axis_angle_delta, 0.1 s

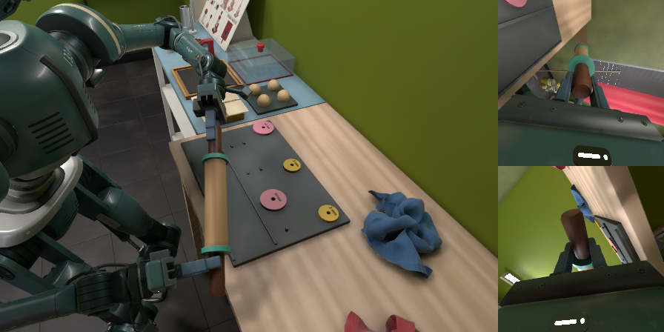R 426 -161 89, 90 43 -9, -24 32 -91, 29. L 380 91 188, 18 -91 -37, -10 -39 92, 30. Base. Camera 530 -461 655, -9 71 -70, 99 13 1

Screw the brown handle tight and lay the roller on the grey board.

right position: -0.1 0.1 0.1; rotation: 0.30 -0.44 0.85 0.8; gripper: 1.8
left position: 0.0 0.0 0.0; rotation: 0.19 -0.91 -0.37 27.0; gripper: 2.8
base: 0.0 0.0 0.0
